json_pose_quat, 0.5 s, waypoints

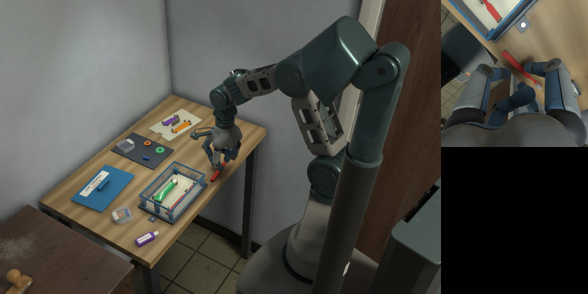R 504 -125 832, 1 0 -100, 32 -95 0, 25, tips 0 -22 158, 39 0 158, 0 22 158, 24 0 99. Base. Camera -260 649 1827, 54 -54 -65, -70 -71 0
{"arm": {"position": [0.504, -0.125, 0.832], "rotation": [0.001, -0.987, -0.160, -0.004], "gripper": 0.025, "thumb": [0.000, -0.022, 0.158], "index": [0.039, 0.000, 0.158], "middle": [0.000, 0.022, 0.158], "ring": [0.024, 0.000, 0.099]}, "base": [0.000, 0.000, 0.000]}

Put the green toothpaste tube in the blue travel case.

{"arm": {"position": [0.504, -0.124, 0.800], "rotation": [0.000, -0.987, -0.162, 0.000], "gripper": 0.026, "ring": [0.023, 0.000, 0.099]}}
